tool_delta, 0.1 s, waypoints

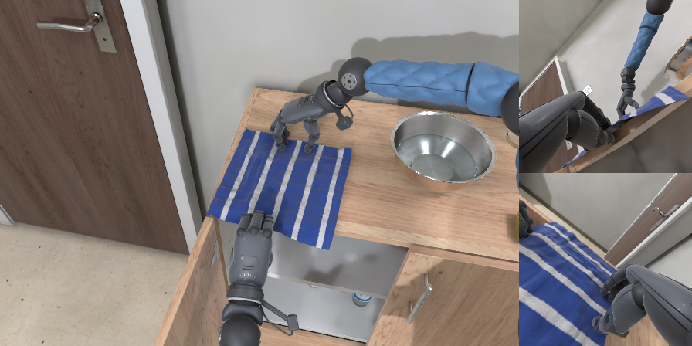R 66 696 689, -1 100 1, -96 -1 28, 40, tips 17 19 124, 26 75 125, 6 75 124, -15 75 121. L -4 707 488, 12 34 93, -4 94 -34, 0, tips 16 -38 125, 24 -52 125, 6 -51 126, -13 -48 121. Camera 1513, -2 75 66, 100 2 0

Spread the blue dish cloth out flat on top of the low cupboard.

R500500502500500500499t500501499i500501499m500500500r499500500 L500501500500500500500t502481493i499511496m500507496r500499500
